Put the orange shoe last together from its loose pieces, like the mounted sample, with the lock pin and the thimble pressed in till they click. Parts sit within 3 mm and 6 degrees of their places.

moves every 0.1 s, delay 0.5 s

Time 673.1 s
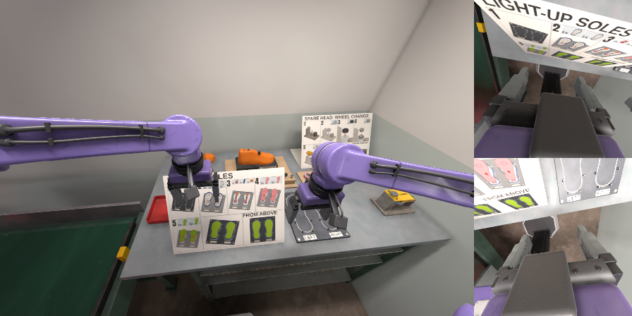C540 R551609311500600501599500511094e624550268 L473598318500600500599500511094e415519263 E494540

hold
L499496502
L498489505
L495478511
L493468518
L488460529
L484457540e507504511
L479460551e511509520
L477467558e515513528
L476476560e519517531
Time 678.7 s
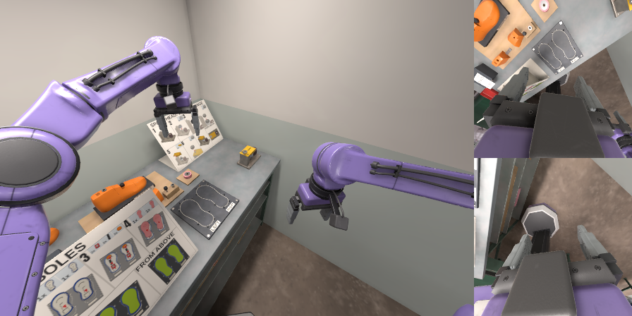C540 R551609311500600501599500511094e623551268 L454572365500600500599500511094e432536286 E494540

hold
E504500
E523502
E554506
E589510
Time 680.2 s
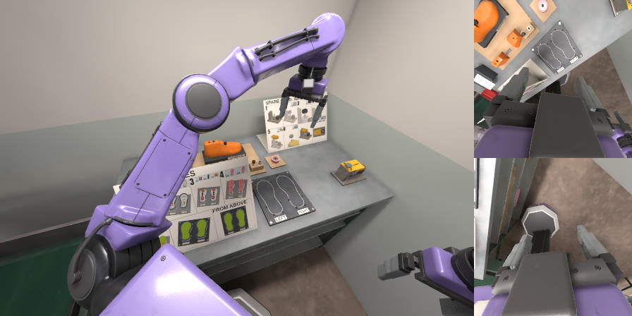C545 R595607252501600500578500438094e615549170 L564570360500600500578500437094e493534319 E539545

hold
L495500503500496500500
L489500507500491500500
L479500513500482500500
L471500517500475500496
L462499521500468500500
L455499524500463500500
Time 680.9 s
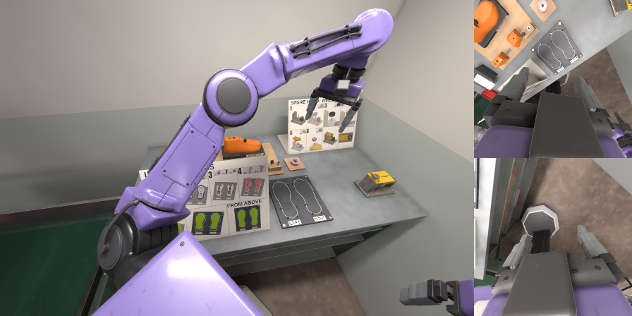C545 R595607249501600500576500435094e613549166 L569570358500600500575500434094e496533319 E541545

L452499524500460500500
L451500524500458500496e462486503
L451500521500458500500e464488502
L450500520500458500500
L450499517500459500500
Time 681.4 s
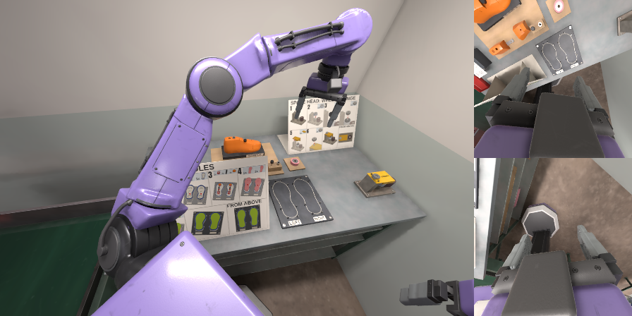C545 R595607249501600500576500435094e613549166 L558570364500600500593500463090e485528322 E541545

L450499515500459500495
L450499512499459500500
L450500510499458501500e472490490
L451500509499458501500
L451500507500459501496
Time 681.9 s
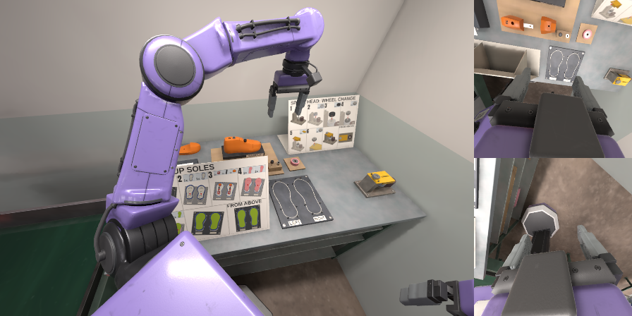C545 R595607248501600500576500435094e613549166 L536570374500600500596499527086e469521321 E541545

L451500505500459500500
L452500503500459500500e477490482
L453505500500459501500
L456514499500461501500e496487476
L465536499500469501500e515485475
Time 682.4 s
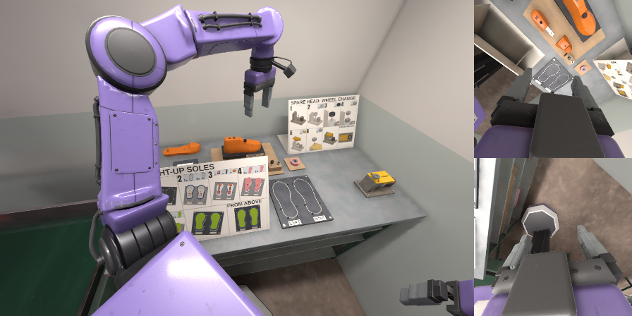C545 R595607249501600500576500435094e613549166 L514570379500600500561500580077e456516316 E541545

L475556499500478500497e533488481
L485571499500486501500e542495493
L490576500500491501500e537503505
L493577501500495500500
L495577501500497500500
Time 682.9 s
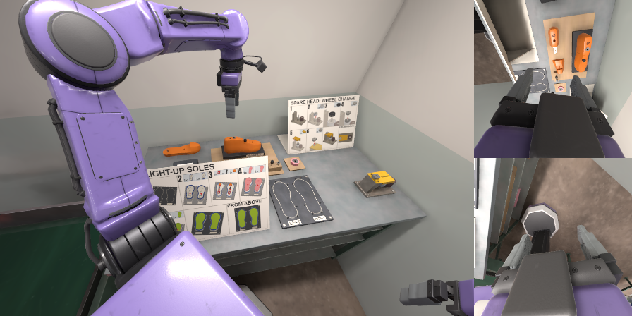C545 R596607249501600500576499435094e613549166 L492575380501600500498500600077e451511307 E541545

L497572500
L499566499501499500500
L501556499
L501547499
L501536499e502515518
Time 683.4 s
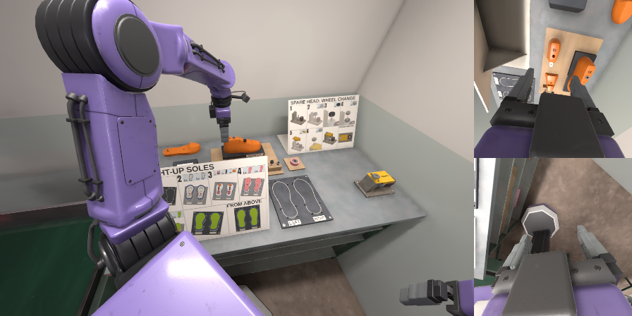C545 R595607249501600500576500435094e613549166 L486608380500600499482501598074e464513310 E541545

L500527499
L500518500
L501511500
L502506500
hold
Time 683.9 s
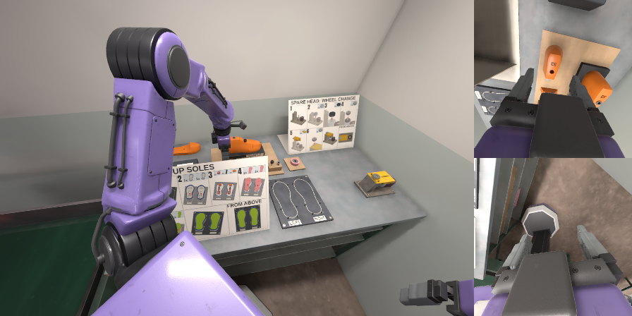C545 R595607249501600500576500435094e613549166 L486633380500600500481500598074e469521320 E541545

L500501500
hold
hold
L502506501
L504513501
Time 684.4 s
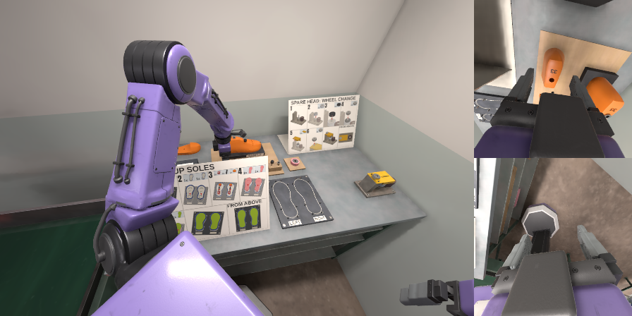C545 R595607249501600500576500435094e613549166 L486638380500600500482500598074e470523323 E541545

L503524501
L501531501
L500533500
L500529500
L500521500
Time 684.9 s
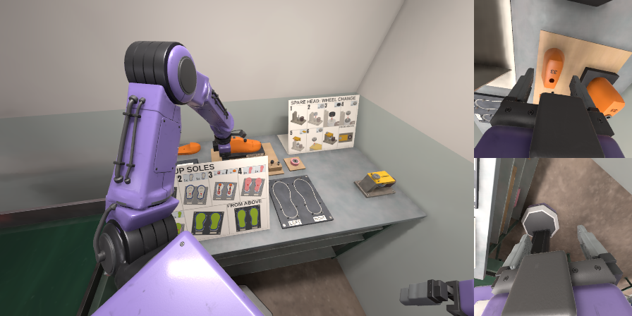C545 R595607249501600500576500435094e613549166 L486639380500600500482500598074e470524324 E541545

L500515500
L500509500
L500505499
L500502500
hold
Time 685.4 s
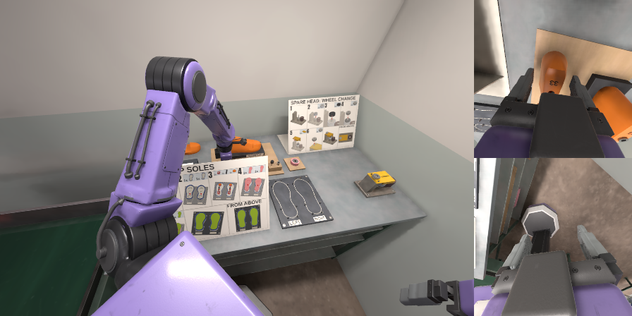C545 R595607248501600500576499435094e613549166 L487653380500600500482500598074e473532330 E541545

hold
L500500500500499500460
L500500500500499500460
L500500500500500500460
L500500500500500500490
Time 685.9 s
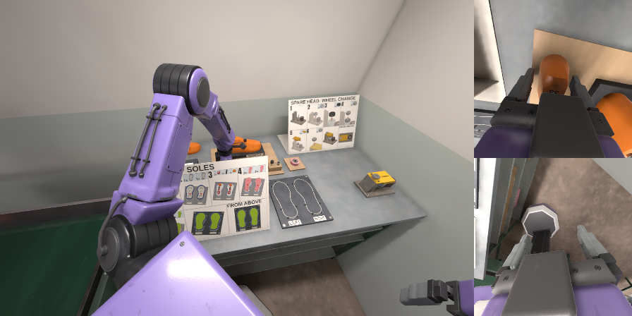C545 R595607249501600500576500435094e613549166 L487655380500600500482500598074e473533331 E541545

L500500500500500500490
L500500500500500500490
hold
hold
hold
hold
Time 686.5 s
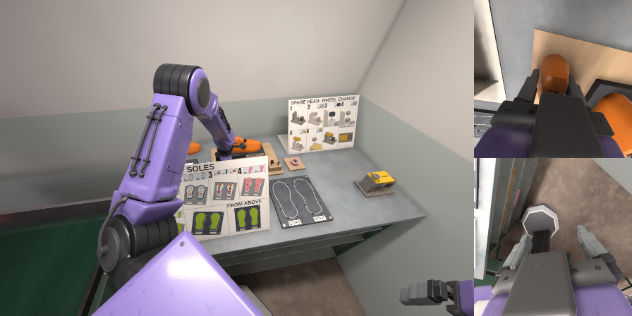C545 R595607249501600500576500435094e613549166 L487655380500600500481500598055e473533331 E541545

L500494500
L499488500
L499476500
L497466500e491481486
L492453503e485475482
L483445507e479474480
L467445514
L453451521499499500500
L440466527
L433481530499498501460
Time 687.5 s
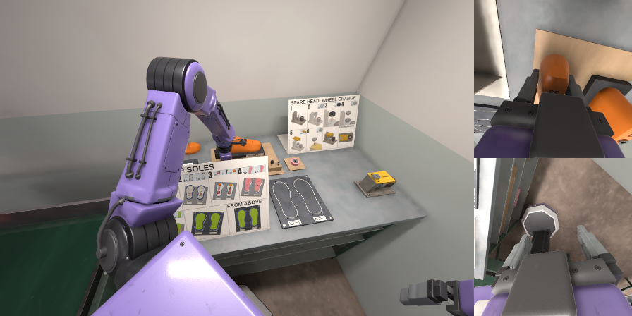C545 R595607248501600500576499435094e613549166 L486645380500600500481500598055e470527326 E541545

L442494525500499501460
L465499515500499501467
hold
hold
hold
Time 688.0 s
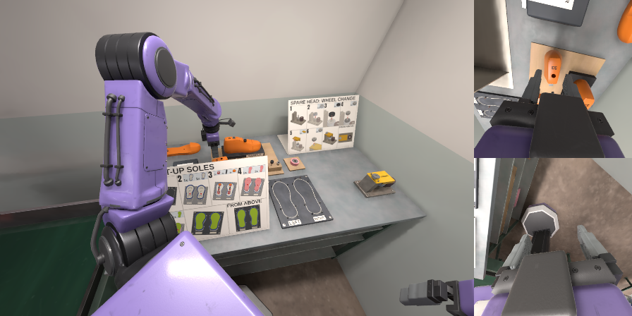C545 R595607249501600500576500435094e613549167 L469626388501600500480500598045e457521323 E541545

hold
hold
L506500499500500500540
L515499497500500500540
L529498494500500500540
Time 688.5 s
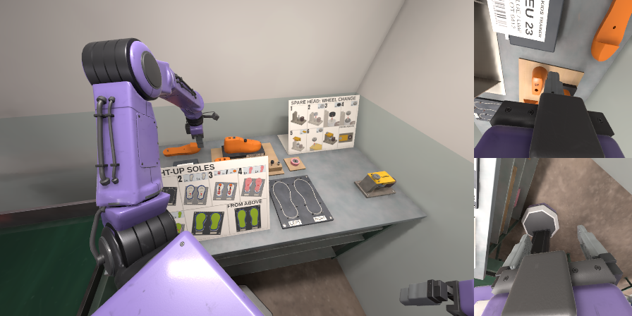C545 R595607249501600500576500435094e613549166 L457625393500600500479500598000e453523324 E541545

L539500491500499500540
L547507490500499500534
L547516490
L538524493
L526528495
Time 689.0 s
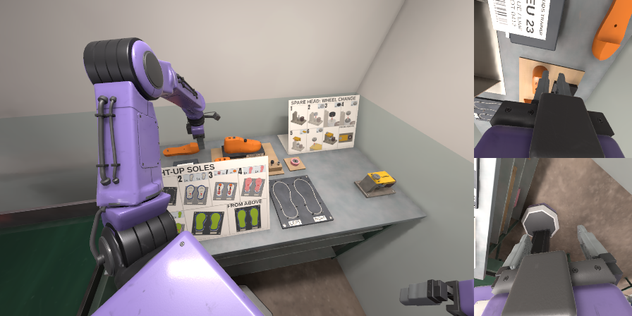C545 R595607248501600500576499435094e613549166 L460625392500600500479500598043e456522323 E542545

L513527497
L505522499
L501516500501500499497
L500510500
L500506500
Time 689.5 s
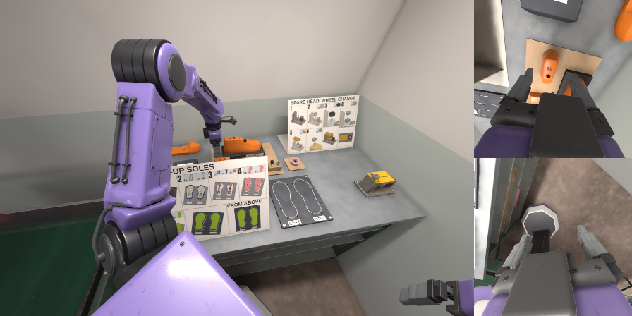C545 R595607249501600500576499435094e613549166 L478631389499600500478500598077e467524325 E541545

L500502500500500500500
L500501500
hold
hold
L500505499e497503503
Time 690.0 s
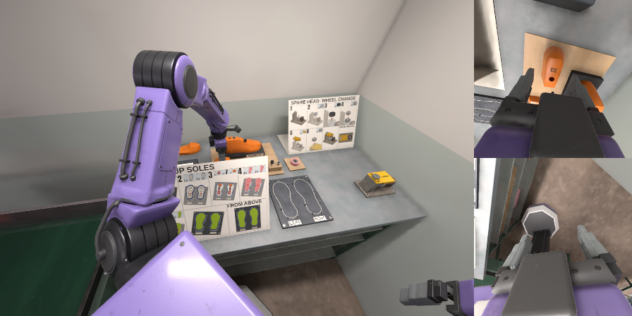C545 R595607249501600500576499435094e613549166 L481639388500600500478500598074e469527328 E541545

L499512499
L499522499
L499528500
L500530501
L500527500
L500520500
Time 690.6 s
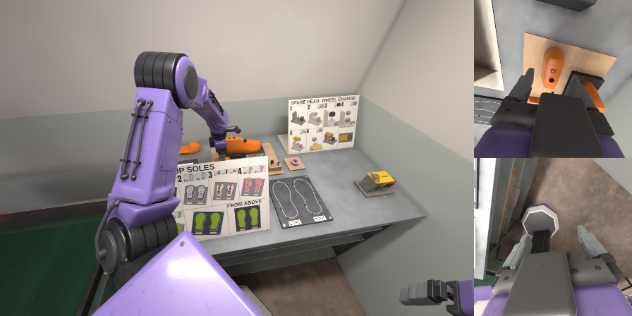C545 R595607249501600500576500435094e613549166 L481641388500600500478500598074e468528329 E541545

L500514499
L500508500
hold
L500502500
hold
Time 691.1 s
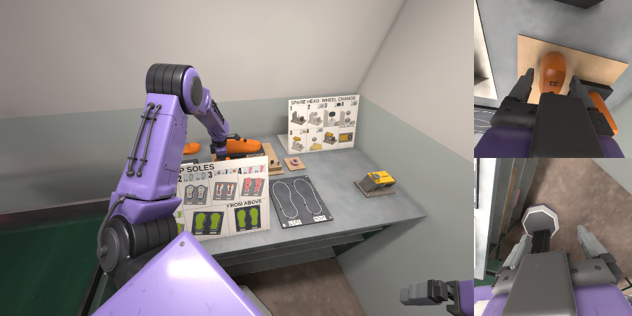C545 R595607248501600500576500435094e613549166 L481652388500600500478500598074e470535333 E541545

L500500500500500500460
L500499500500500500460
L500499500500500500460
L500500500500500500490
L500500500500500500490
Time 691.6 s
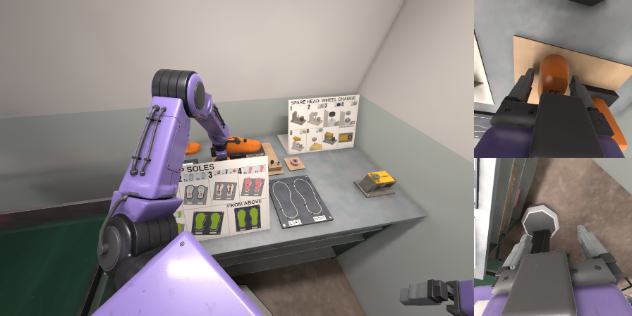C545 R595607249501600500576500435094e613549166 L481655388500600500478500598074e470537334 E541545

L500500500500500500490
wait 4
L500495500
L499488500500500501500
L499477500
L498468500
L493456502
L486448505e483475482
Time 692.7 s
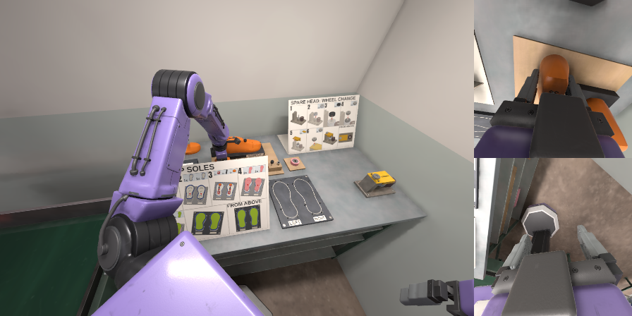C545 R595607249501600500576500435094e613549166 L481655388500600500478500598055e470537334 E541545

L472446511500499500500
L458451516
L445464521
L438476524
L434489525
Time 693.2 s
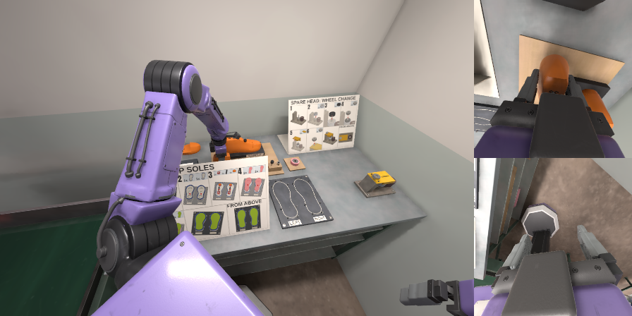C545 R595607248501600500576499435094e613549166 L479643388499600500478500598055e467528328 E541545

L433497526
L432504525e465523515
L432507525e465528516
L433509525e466533517
L434511526501499500500e470538517
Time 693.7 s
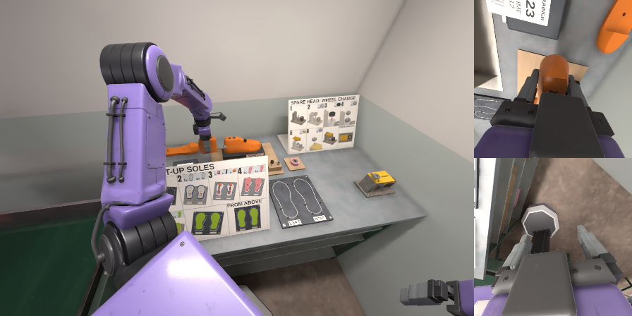C545 R595607249501600500576500435094e613549166 L459626396500600500477500597055e454525327 E541545

L439514524e473543517
L446516522e477546516
L456519517
L466520513
L479520508
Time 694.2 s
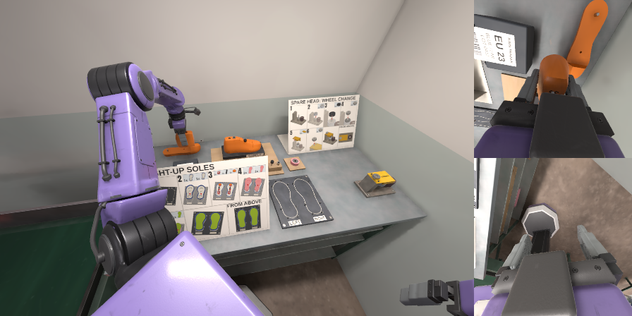C545 R595607248501600500576500435094e613549166 L429628407500600499477501597055e439538334 E541545

L489518504
L497514502
L500510500
L501505500
hold
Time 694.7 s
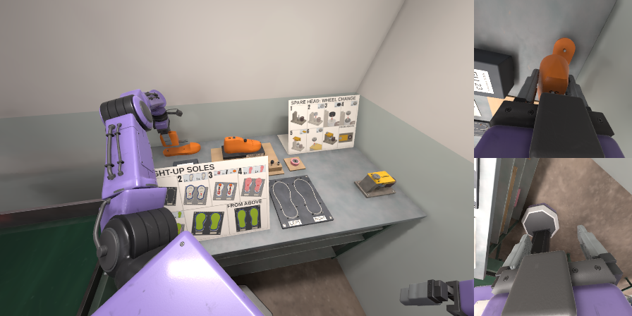C545 R595607248501600500576500435094e613549166 L408636415500600500477500597055e431558339 E541545

L501500500
hold
hold
hold
hold
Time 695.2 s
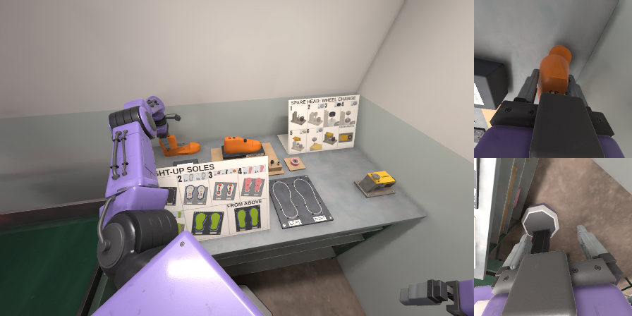C545 R595607248501600500576499435094e613549166 L406642416500600500477500597055e431561340 E541545

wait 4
L498503502
L496508504
L493515506
L492518507
L493517505
L496514503
L499510501
